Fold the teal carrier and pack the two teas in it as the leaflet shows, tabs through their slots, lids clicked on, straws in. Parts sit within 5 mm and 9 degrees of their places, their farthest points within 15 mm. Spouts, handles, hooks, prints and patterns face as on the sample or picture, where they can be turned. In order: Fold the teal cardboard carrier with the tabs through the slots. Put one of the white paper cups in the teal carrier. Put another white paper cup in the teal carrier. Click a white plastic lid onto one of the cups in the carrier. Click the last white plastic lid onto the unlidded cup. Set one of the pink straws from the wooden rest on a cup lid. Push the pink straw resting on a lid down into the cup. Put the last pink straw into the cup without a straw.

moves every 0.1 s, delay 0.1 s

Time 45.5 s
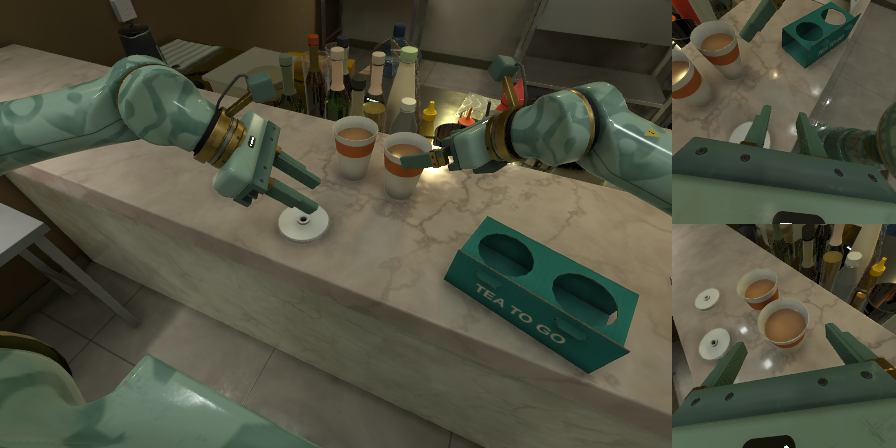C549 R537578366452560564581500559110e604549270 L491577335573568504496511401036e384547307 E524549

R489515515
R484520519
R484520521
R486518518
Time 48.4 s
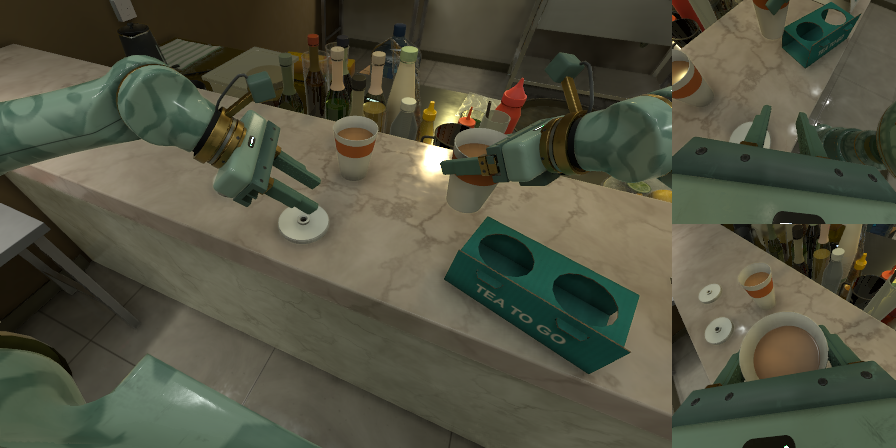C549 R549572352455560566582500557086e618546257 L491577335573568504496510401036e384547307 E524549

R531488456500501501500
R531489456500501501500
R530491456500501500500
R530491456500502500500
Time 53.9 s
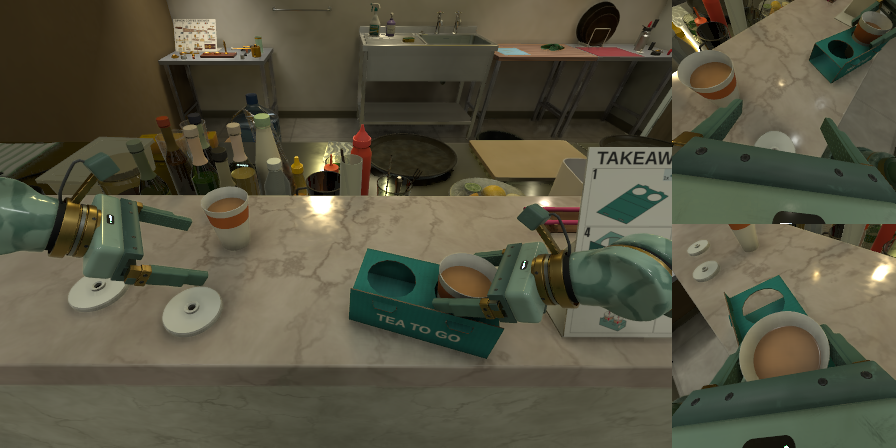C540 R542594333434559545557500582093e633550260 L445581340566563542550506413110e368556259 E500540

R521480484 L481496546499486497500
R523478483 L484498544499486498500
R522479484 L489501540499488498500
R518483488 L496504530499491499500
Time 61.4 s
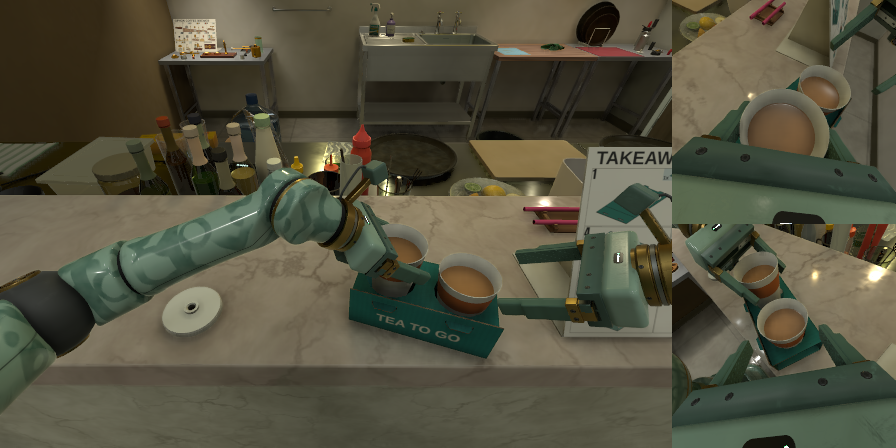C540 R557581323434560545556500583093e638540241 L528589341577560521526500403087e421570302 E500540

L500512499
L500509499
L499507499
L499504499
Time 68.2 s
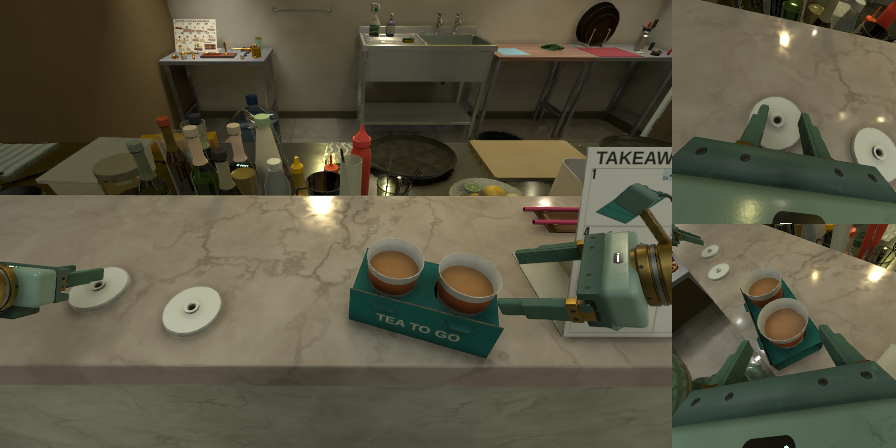C540 R557581323434560546556499583093e638540241 L391602344509565576599500488042e361541239 E500540

L498515506
L500511504
L501508502
L500506502
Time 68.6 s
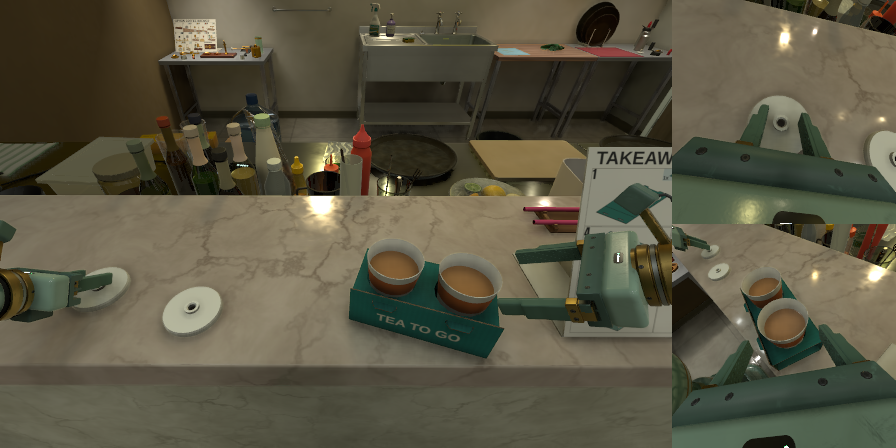C540 R557580323434560545556499583093e638540241 L390608347509565576599500488042e362547242 E500540

L500506502
L500504501
hold
hold
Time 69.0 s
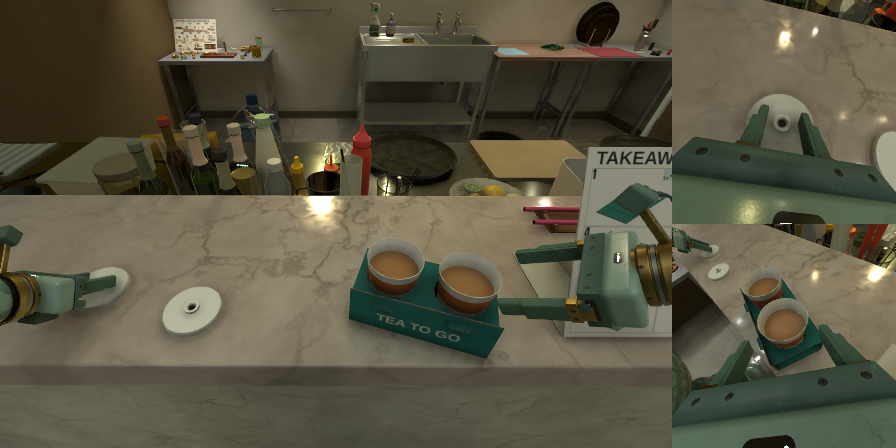C540 R557581323434560545556499583093e638540241 L390610348509565576599500488042e362550242 E500540

L500500500
L500501500
L500502500
hold
L500500499
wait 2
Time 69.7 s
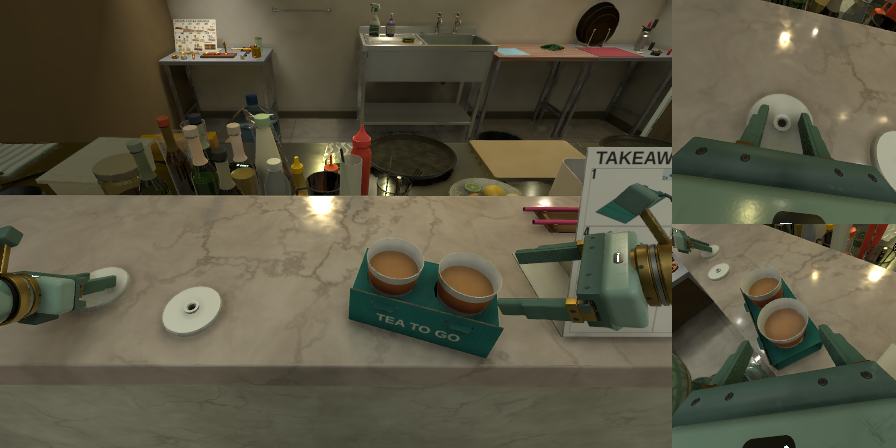C540 R557581323434560545556500583093e638540241 L390610348509565576599500488042e362550242 E500540

L500500500
hold
hold
L500500500500500500477
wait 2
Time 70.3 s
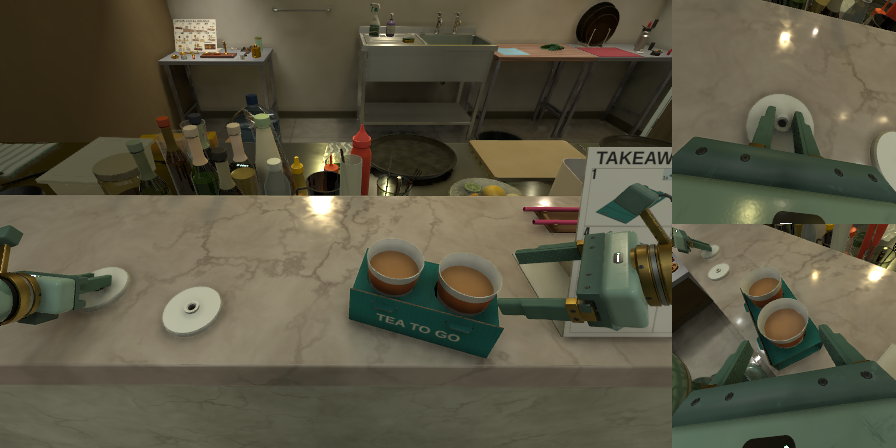C540 R557581323434560545556499583093e638540241 L390610348509565576599500488023e362550242 E500540

hold
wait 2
L500487499
L502476499500501500500
L513473500500504500500
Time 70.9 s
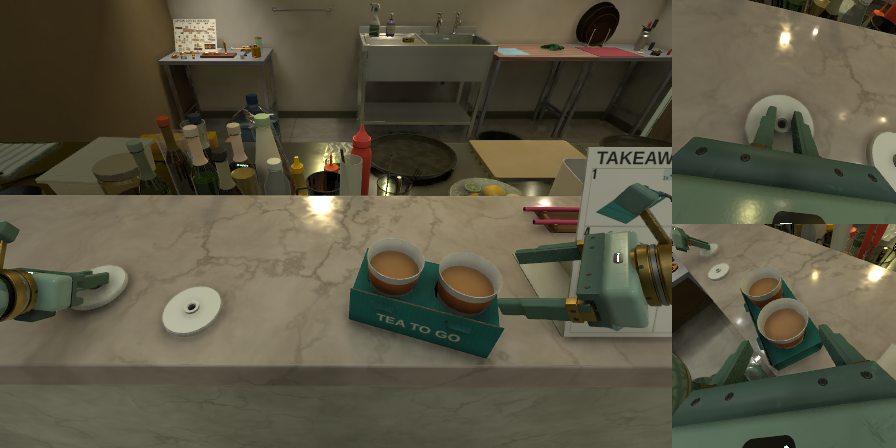C540 R557581323434560545556500583093e638540241 L390606347509565576599500488022e362549242 E500540

L528477500500508500500
L543481500501512500500
L553486498501515500500
L558488496500515500500
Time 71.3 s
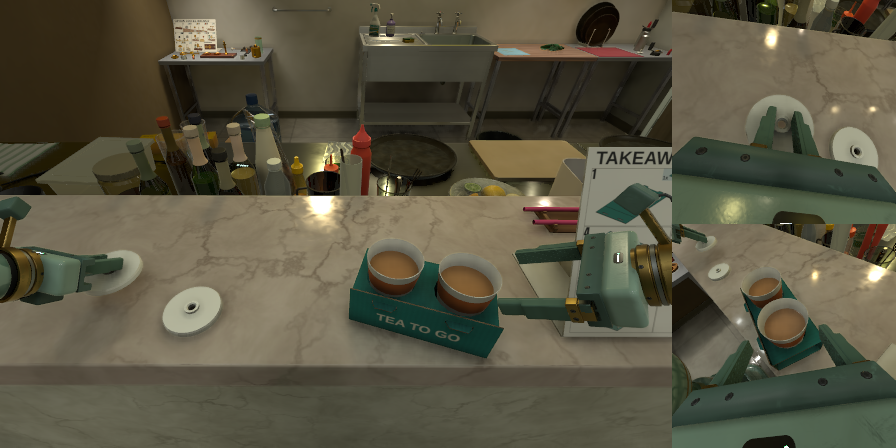C540 R557581323434560545556499583093e638540241 L405598347519564574597501474022e362547243 E500540

L559488496500515500500
L559488495500515499500
L559489494500515499500
L558489494500514500500
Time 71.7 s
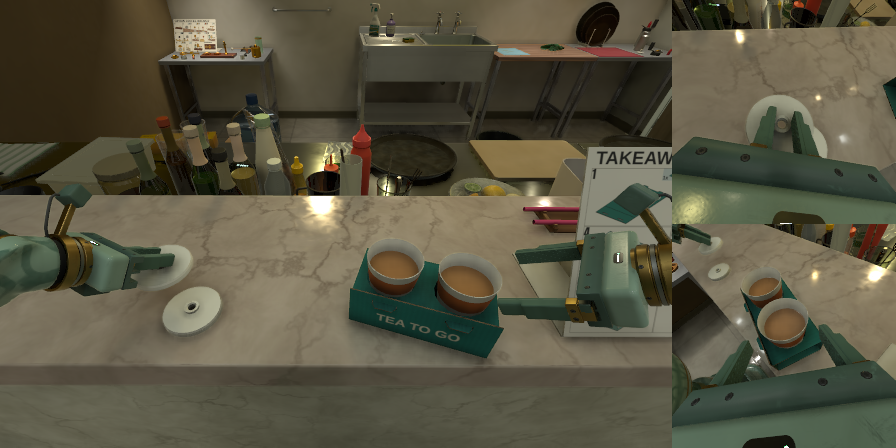C540 R557581323434560545556499583093e638540241 L430593345536565568588500453022e365556250 E500540

L558488493500514500500
L558487493500514500500
L558487492500513500500e521512535
L556486491500512500500
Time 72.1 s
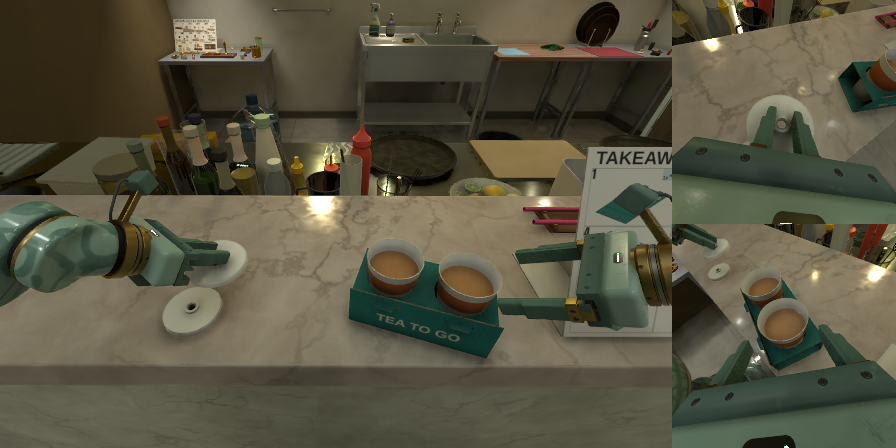C540 R557581323434560546556499583093e638540241 L455588343549565559577500436022e373565264 E500540

L556486491500513500500
L556486491500513499500
L556486491500512499500
L556486491500511500500
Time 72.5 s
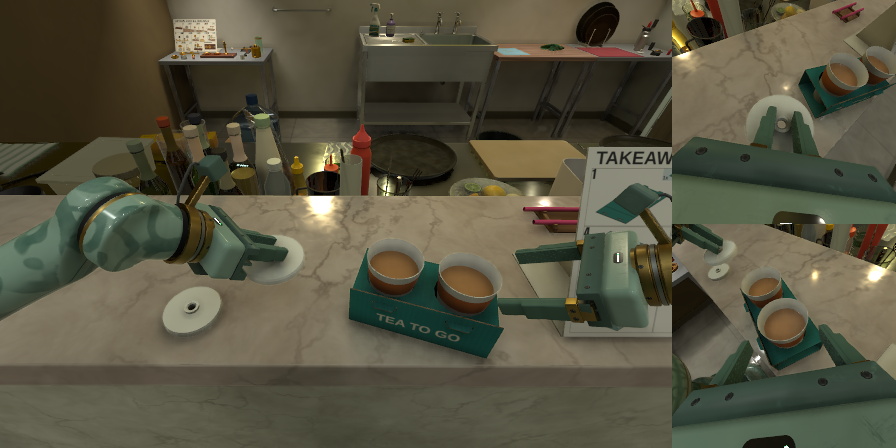C540 R557581323434560546556499583093e638540241 L480582339559565549564500423022e384569280 E500540

L555487491500511500500
L554488491500511500500
L550490492501510500500
L540496495500507500500
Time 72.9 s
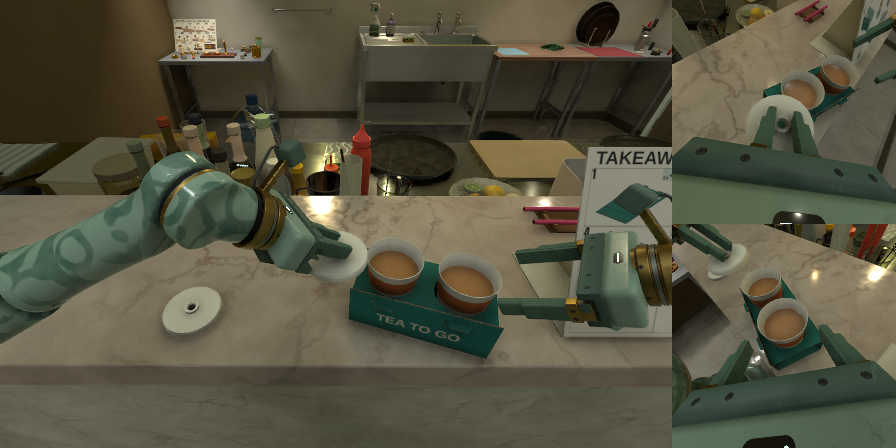C540 R557581323434560545556499583093e638540241 L503577336566565538550500413022e401568294 E500540

L527500498500504499500
L513502499
hold
hold
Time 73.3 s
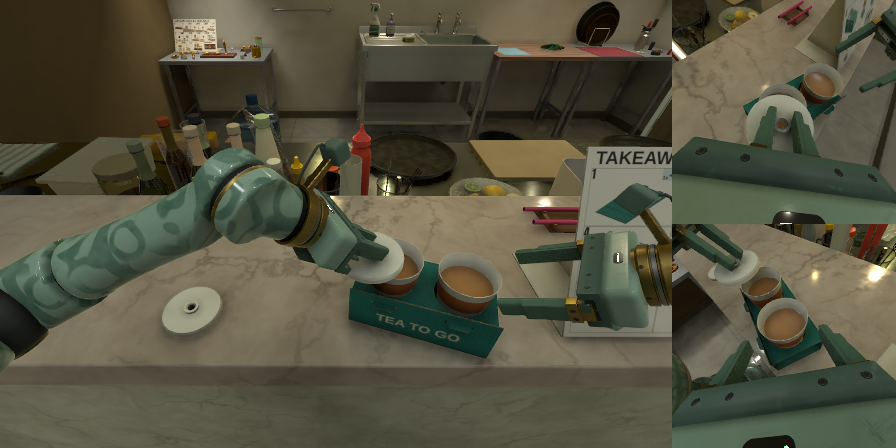C540 R557581323434560545556500583093e638540241 L514577335568565535545500411022e411568300 E500540

L500499500
hold
hold
L508500503
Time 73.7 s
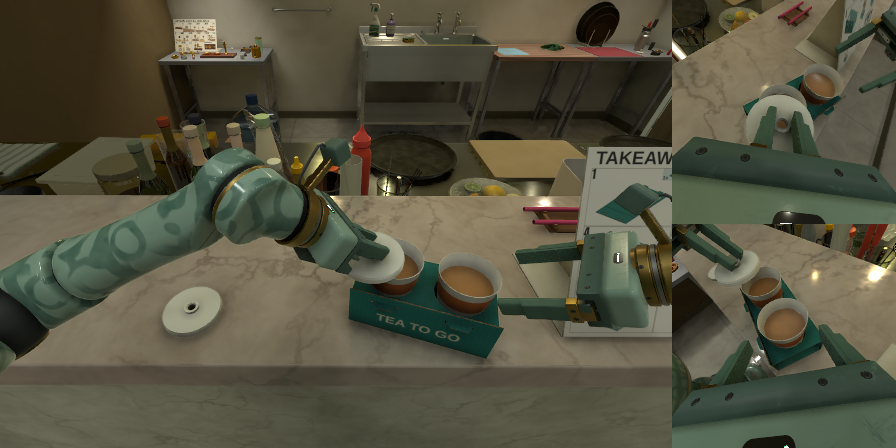C540 R557581323434560545556500583093e638540241 L514577335568564535546500411022e412568300 E500540

L518501507
L522503509
L521505509
L513508506
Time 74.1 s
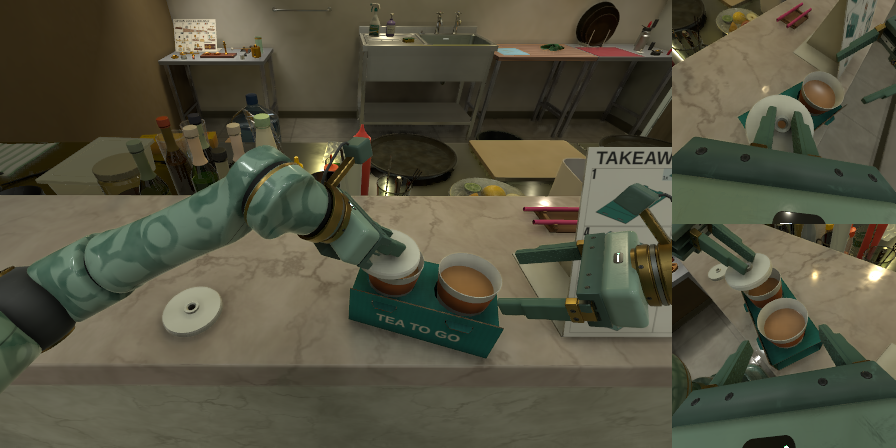C540 R557581323434560545556500583093e638540241 L521578338568565535545500411022e417568302 E500540

L506510502
L501510500
L500508500
L500507500
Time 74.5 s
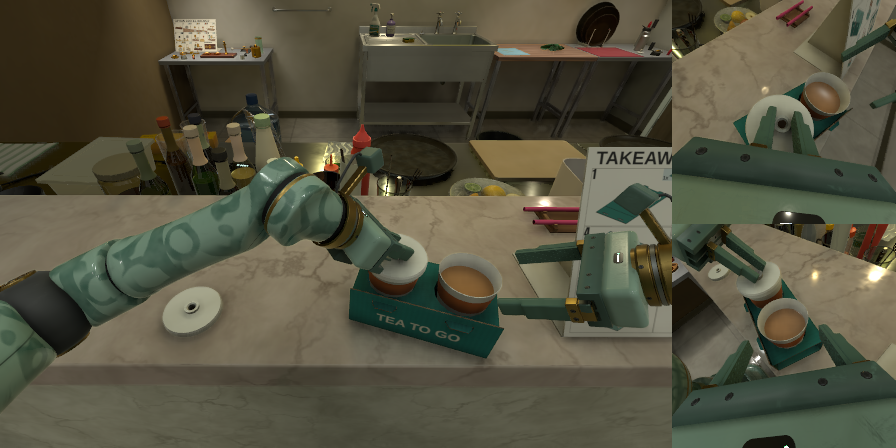C540 R557581323434560545556499583093e638540241 L524582340568564535545500411022e421570302 E500540

L500509499
L500512499
L500515500
L500516500
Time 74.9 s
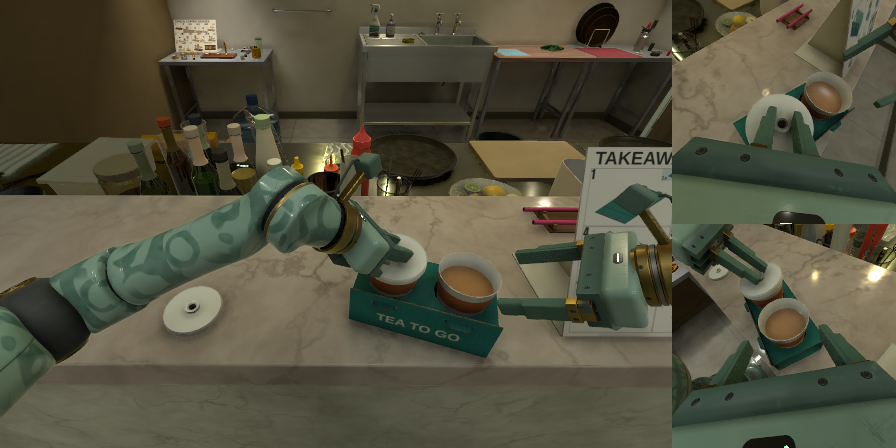C540 R557581323434560546556499583093e638540241 L524583340569562536545502411023e421572302 E500540

hold
hold
L500517500
L500518500
L500520500
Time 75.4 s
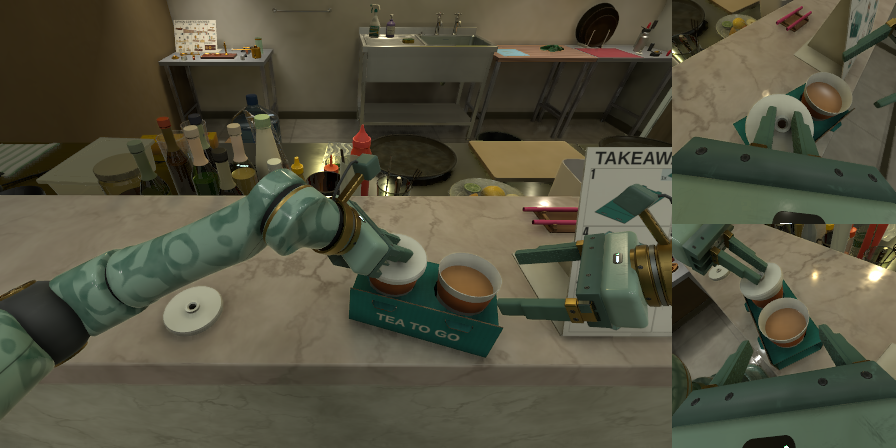C540 R557581323434560546556499583093e638540242 L524583340570561537545502411022e420573301 E500540

L500521500
L500521500496500504500
hold
hold
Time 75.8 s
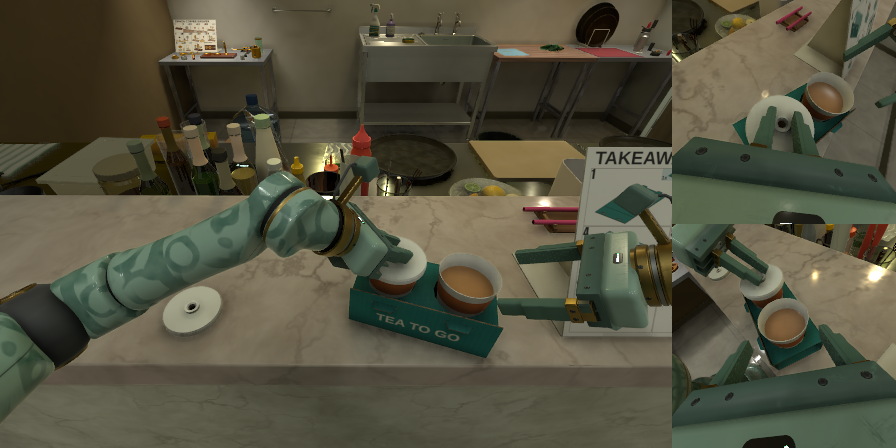C540 R557581323434560546556499583093e638540241 L524584341570561537545501411023e420573301 E500540

L499516498497500504513
L499515498
L499513498
L500510500
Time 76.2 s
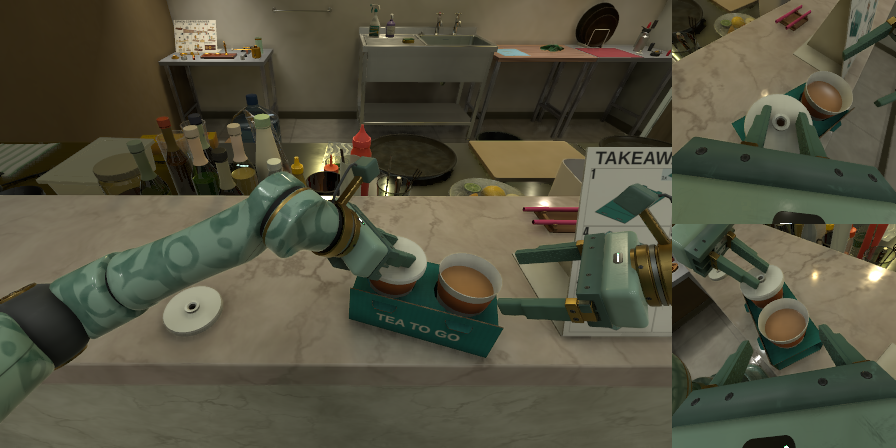C540 R557580323434560546556499583093e638540242 L524584340570561536545501411036e420573301 E500540

L500501501
L499492501
L495483501
L488479500
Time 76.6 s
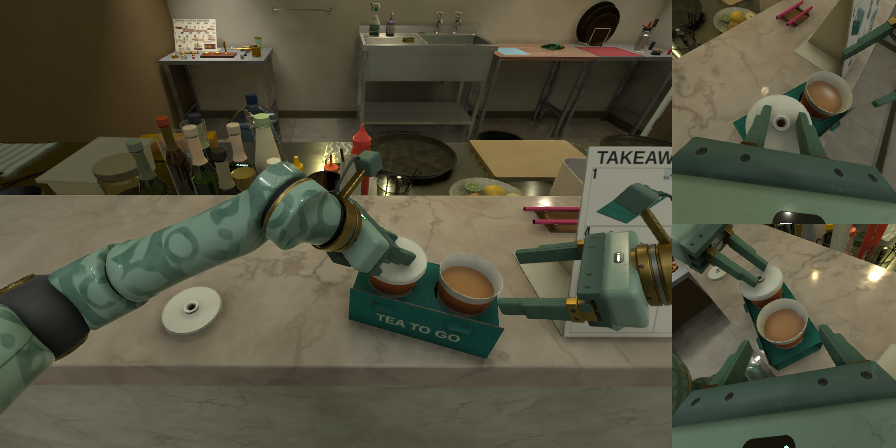C540 R557580323434560545556500583093e638540241 L523582340569564535545500411036e421571301 E500540

L472488500499499500500
L456499500499498499500
L447506499499497499500
L444509498499496500500
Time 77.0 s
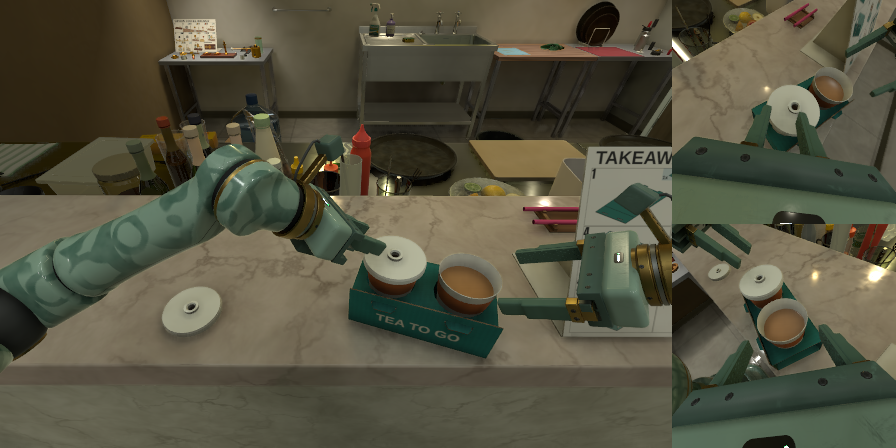C540 R557580323434560545556500583093e638540241 L509578340568564536547499412036e411568299 E500540

L444511496499494500500
L444512495500494500500
L444512495500493500500
L444512494500493500500
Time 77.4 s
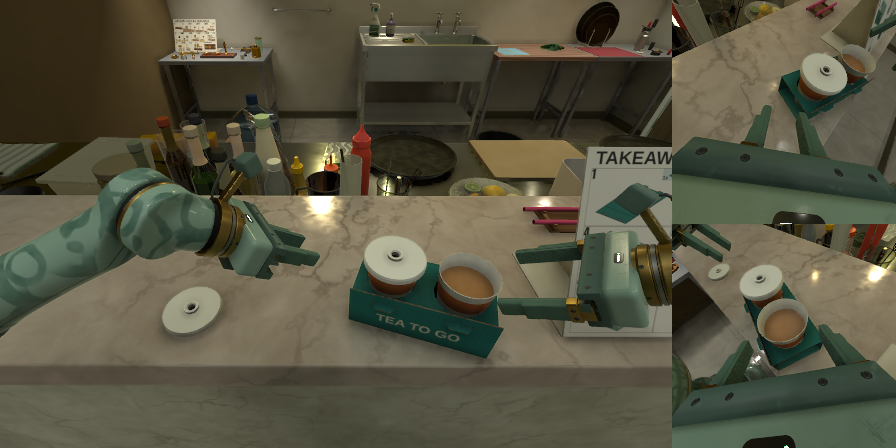C540 R557580323434560545556500583093e638540241 L485583338565564541555499416036e391570286 E500540

L444513493500492500500
L444514493500491500500
L444515493500491500500
L445516493500491500500
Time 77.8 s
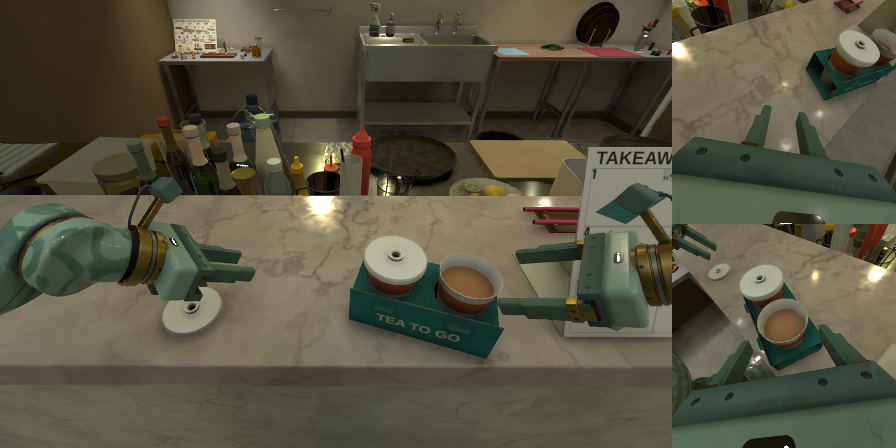C540 R557580323434560545556500583093e638540241 L461588335559564549565499424036e374566267 E500540

L447519494500491501500
L453520494501491501500
L468520497501493501500
L483519500500496501500
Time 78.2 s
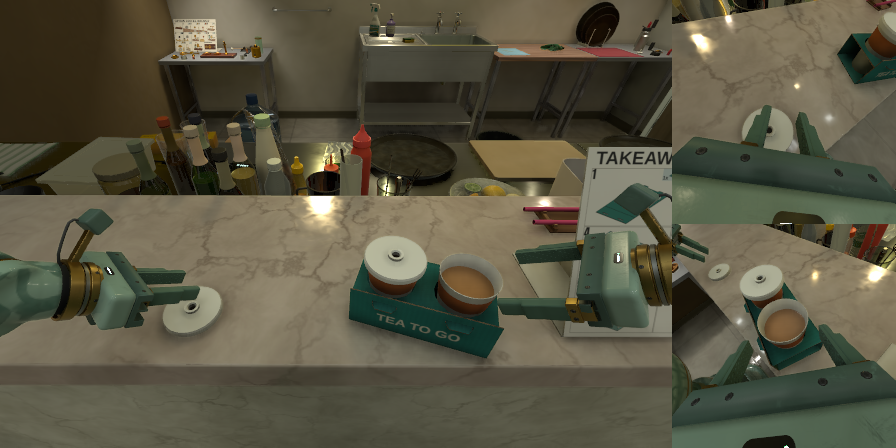C540 R557580323434560545556500583093e638540241 L440596332552564557574500433036e364555248 E500540

L493513501
L498505501
hold
hold
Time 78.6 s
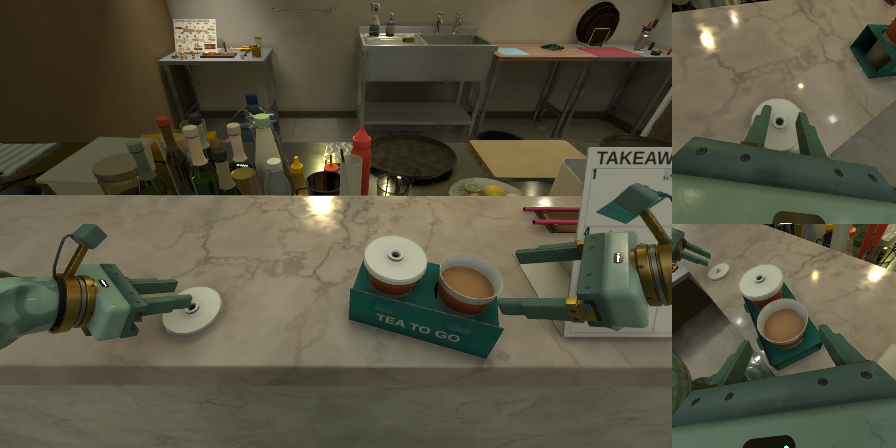C540 R557580323434560545556500583093e638540241 L437601333550564558575500434036e364554246 E500540

hold
L501510504500500500506
L502520507
L502519506
L502514503
